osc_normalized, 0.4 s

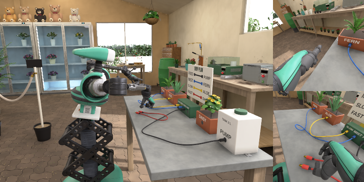R 407 -90 897, -33 28 -90, 79 60 -10, 13, tips 18 27 106, 18 67 108, 6 44 74, -10 40 66, -21 39 60. L 437 455 968, 31 -21 -93, -57 -83 0, 0, tips 65 -96 80, 22 -56 84, 5 -57 88, -12 -53 84, -29 -50 73. Base. Camera 166 -1450 1324, 13 97 -21, 99 -14 -2

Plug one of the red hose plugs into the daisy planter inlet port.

[-0.040, -0.038, -0.046, 0.006, -0.002, 0.086, 0.72, 0.000, 0.000, 0.000, 0.000, 0.000, 0.000, 0.000, 0.000, 0.000, 0.000, 0.000, 0.000, 0.000, 0.000, 0.000, 0.000, 0.000, 0.000, 0.000, 0.000, 0.000, 1.00, 0.000, 0.000, 0.000, 0.000, 0.000, 0.000, 0.000, 0.000, 0.000, 0.000, 0.000, 0.000, 0.000, 0.000, 0.000, 0.000, 0.000, 0.000]
